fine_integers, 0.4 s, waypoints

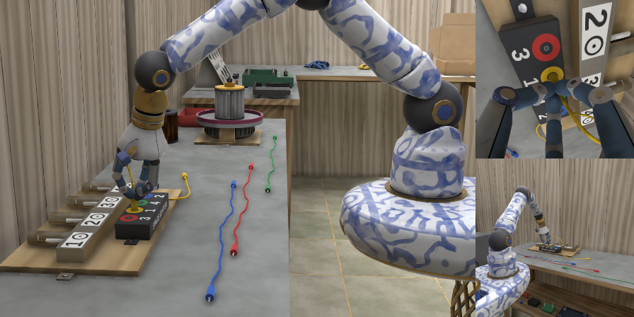R 632 90 84, 22 -18 -96, 74 -61 29, 2, tips 0 -8 144, 8 4 145, -9 4 145. Base. Camera 353 1152 441, 7 -96 -26, -100 -8 0
63155,9041,8376,26001,12219,1830,165,0,-768,14440,826,350,14479,-900,392,14505,0,0,0

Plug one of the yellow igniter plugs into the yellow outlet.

63161,8956,7854,26002,12220,1828,0,0,-969,14540,623,345,14478,-602,387,14505,-5,-4,0
